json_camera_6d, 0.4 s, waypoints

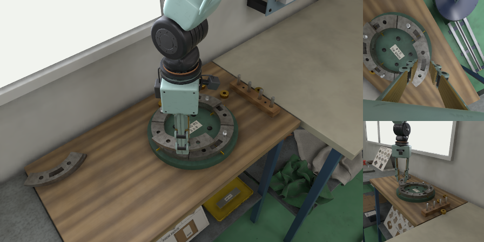R 4 52 845, 2 67 74, -7 74 -67, 41. Base. Camera 1585, -5 -67 -74
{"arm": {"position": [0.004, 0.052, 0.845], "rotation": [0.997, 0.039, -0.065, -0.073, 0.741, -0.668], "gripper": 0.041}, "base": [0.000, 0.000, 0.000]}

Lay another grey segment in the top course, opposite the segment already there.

{"arm": {"position": [0.020, 0.055, 0.851], "rotation": [0.994, 0.038, -0.100, -0.095, 0.742, -0.664], "gripper": 0.031}, "base": [0.000, 0.000, 0.000]}
